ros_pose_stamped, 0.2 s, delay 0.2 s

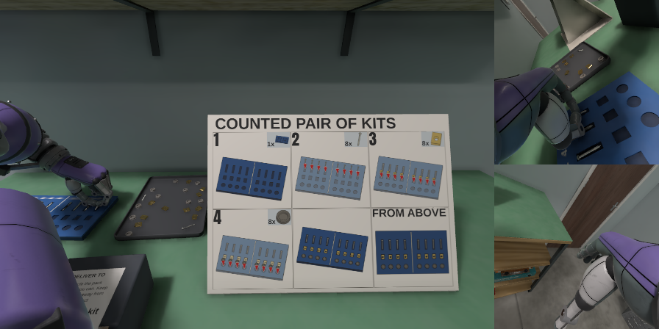R 332 -398 239, 17 0 -98, 98 0 17, 96, tips 15 -12 123, 21 106 124, 4 106 125, -13 107 122. L 272 663 12, 11 -11 -99, -69 71 -15, 0, tips 18 -40 106, 19 -52 108, 7 -44 65, -10 -42 58. Base. Head 45 27. Camera 195 65 369, 63 63 -45, 71 -71 0
right_pose: {position: {x: 0.3322, y: -0.3978, z: 0.2391}, orientation: {x: 0.703, y: 0.706, z: 0.062, w: 0.062}}
right_gripper: {position: 0.0960}
right_thumb: {thumb_x: 0.0150, thumb_y: -0.0121, thumb_z: 0.1231}
right_index: {index_x: 0.0211, index_y: 0.1057, index_z: 0.1242}
right_middle: {middle_x: 0.0040, middle_y: 0.1064, middle_z: 0.1253}
right_ring: {ring_x: -0.0125, ring_y: 0.1068, ring_z: 0.1216}
left_pose: {position: {x: 0.2718, y: 0.6634, z: 0.0121}, orientation: {x: -0.377, y: 0.923, z: -0.071, w: 0.031}}
left_gripper: {position: 0.0000}
left_thumb: {thumb_x: 0.0178, thumb_y: -0.0396, thumb_z: 0.1060}
left_index: {index_x: 0.0195, index_y: -0.0517, index_z: 0.1081}
left_middle: {middle_x: 0.0066, middle_y: -0.0445, middle_z: 0.0647}
left_ring: {ring_x: -0.0100, ring_y: -0.0420, ring_z: 0.0575}
base: {forward: 0.0000, left: 0.0000, turn_left: 0.000}
head: {pan: 0.787, tilt: 0.463}

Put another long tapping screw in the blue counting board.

right_pose: {position: {x: 0.3322, y: -0.3979, z: 0.2391}, orientation: {x: 0.703, y: 0.706, z: 0.062, w: 0.062}}
right_thumb: {thumb_x: 0.0149, thumb_y: -0.0120, thumb_z: 0.1231}
right_index: {index_x: 0.0211, index_y: 0.1056, index_z: 0.1243}
right_middle: {middle_x: 0.0039, middle_y: 0.1063, middle_z: 0.1253}
right_ring: {ring_x: -0.0126, ring_y: 0.1067, ring_z: 0.1216}
left_pose: {position: {x: 0.2718, y: 0.6634, z: 0.0138}, orientation: {x: -0.377, y: 0.923, z: -0.071, w: 0.031}}
left_thumb: {thumb_x: 0.0177, thumb_y: -0.0380, thumb_z: 0.1059}
left_index: {index_x: 0.0193, index_y: -0.0532, index_z: 0.1080}
left_middle: {middle_x: 0.0066, middle_y: -0.0446, middle_z: 0.0647}
left_ring: {ring_x: -0.0099, ring_y: -0.0412, ring_z: 0.0582}
